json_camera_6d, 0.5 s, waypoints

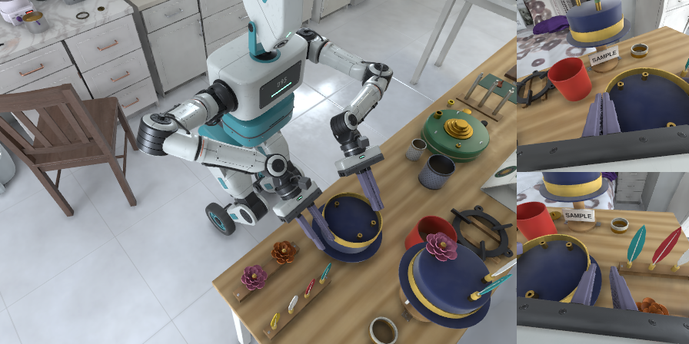R 184 191 949, 56 80 20, -75 60 -29, 28. L 346 98 995, 39 92 4, -90 39 -22, 2. Base. Camera 970, 0 -59 -81
{"right": {"position": [0.184, 0.191, 0.949], "rotation": [0.355, -0.013, -0.935, -0.747, 0.597, -0.292], "gripper": 0.028}, "left": {"position": [0.346, 0.098, 0.995], "rotation": [0.215, -0.053, -0.975, -0.896, 0.386, -0.218], "gripper": 0.002}, "base": [0.000, 0.000, 0.000]}

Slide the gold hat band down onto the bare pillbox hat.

{"right": {"position": [0.191, 0.185, 0.952], "rotation": [0.353, -0.009, -0.935, -0.746, 0.601, -0.288], "gripper": 0.028}, "left": {"position": [0.345, 0.099, 0.996], "rotation": [0.216, -0.051, -0.975, -0.897, 0.383, -0.219], "gripper": 0.000}, "base": [0.000, 0.000, 0.000]}
